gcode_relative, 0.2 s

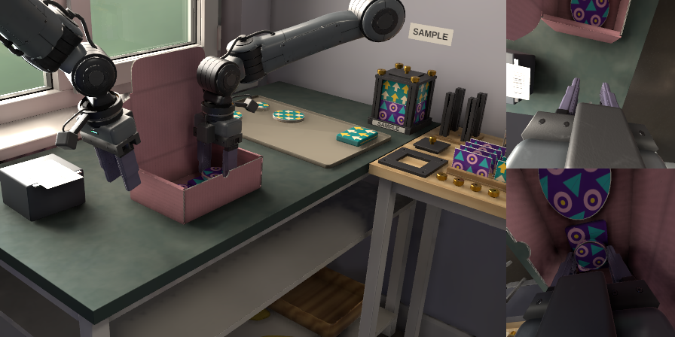R 222 -51 787, 0 0 -100, 100 1 0, 59. L 192 222 870, 1 -26 -97, -100 -1 0, 40. Base. Camera -605 844 1330, 58 -71 -40, -76 -64 4

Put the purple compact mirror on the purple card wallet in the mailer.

T1 G91 G1 X0.3 Y0.6 Z-1.3 A0.0 B0.0 C0.0 S53.1
